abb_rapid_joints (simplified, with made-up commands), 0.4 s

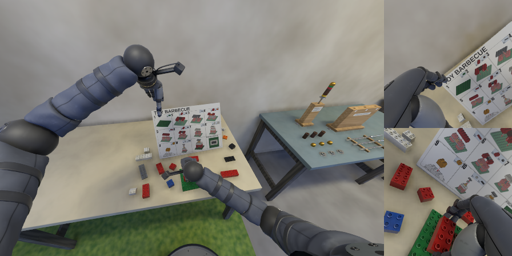R joints 23 15 -51 109 -1 -86 49, 479 -26 62, 1 0 -100, 100 7 1, 58, tips 15 9 125, 24 81 126, 6 82 125, -10 41 57, -22 41 52. L joints 89 22 -66 91 55 -97 59, 608 58 396, 0 0 -100, -100 0 0, 96, tips 15 12 123, 21 -106 124, 4 -106 125, -13 -107 122, -28 -104 102. Torso joints 700. Base. Head -8 41. Camera 134 -11 679, 74 -10 -66, -13 -99 0
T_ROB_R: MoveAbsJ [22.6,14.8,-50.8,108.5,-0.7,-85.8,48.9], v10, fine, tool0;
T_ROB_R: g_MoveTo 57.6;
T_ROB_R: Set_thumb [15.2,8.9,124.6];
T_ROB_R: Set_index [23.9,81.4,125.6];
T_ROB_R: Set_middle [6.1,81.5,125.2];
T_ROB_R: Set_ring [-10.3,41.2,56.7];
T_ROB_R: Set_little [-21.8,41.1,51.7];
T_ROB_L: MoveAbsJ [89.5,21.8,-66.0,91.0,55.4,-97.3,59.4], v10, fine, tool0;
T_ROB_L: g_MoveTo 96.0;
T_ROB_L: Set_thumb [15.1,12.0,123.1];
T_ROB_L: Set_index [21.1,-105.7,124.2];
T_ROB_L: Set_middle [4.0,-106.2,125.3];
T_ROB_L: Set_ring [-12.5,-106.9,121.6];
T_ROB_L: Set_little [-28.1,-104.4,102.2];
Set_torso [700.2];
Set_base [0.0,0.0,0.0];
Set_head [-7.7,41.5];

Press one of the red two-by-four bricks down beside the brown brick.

T_ROB_R: MoveAbsJ [22.4,14.5,-51.1,108.1,-1.0,-85.6,49.1], v20, fine, tool0;
T_ROB_R: g_MoveTo 42.7;
T_ROB_R: Set_thumb [17.6,41.7,118.6];
T_ROB_R: Set_index [22.6,63.9,123.4];
T_ROB_R: Set_middle [5.5,65.1,121.3];
T_ROB_R: Set_ring [-10.4,42.3,56.1];
T_ROB_R: Set_little [-21.7,42.0,50.7];
